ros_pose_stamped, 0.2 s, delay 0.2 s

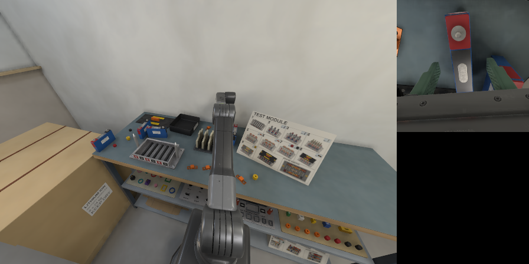R 821 69 80, 0 0 -100, 20 -98 0, 73. Base. Head 17 38. Camera -84 26 684, 75 23 -62, 29 -96 0
pose: {position: {x: 0.8212, y: 0.0694, z: 0.0798}, orientation: {x: 0.995, y: 0.099, z: -0.001, w: 0.000}}
gripper: {position: 0.0726}
base: {forward: 0.0000, left: 0.0000, turn_left: 0.000}
head: {pan: 0.296, tilt: 0.662}

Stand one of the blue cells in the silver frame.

pose: {position: {x: 0.8206, y: 0.0693, z: 0.0799}, orientation: {x: 0.995, y: 0.099, z: 0.003, w: 0.000}}
gripper: {position: 0.0117}
base: {forward: 0.0000, left: 0.0001, turn_left: 0.000}
head: {pan: 0.293, tilt: 0.662}
